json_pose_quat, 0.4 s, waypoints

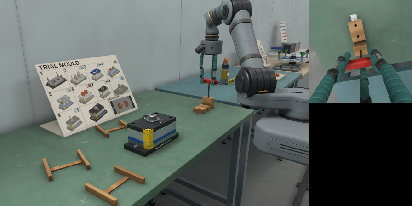R 501 -194 139, 1 1 -100, 86 51 1, 50. Base. Camera -65 922 411, 60 -74 -30, -77 -63 -1
{"arm": {"position": [0.501, -0.194, 0.139], "rotation": [0.001, 0.495, 0.869, 0.004], "gripper": 0.050}, "base": [0.000, 0.000, 0.000]}

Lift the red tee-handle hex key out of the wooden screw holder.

{"arm": {"rotation": [0.000, 0.492, 0.870, 0.000], "gripper": 0.020}}
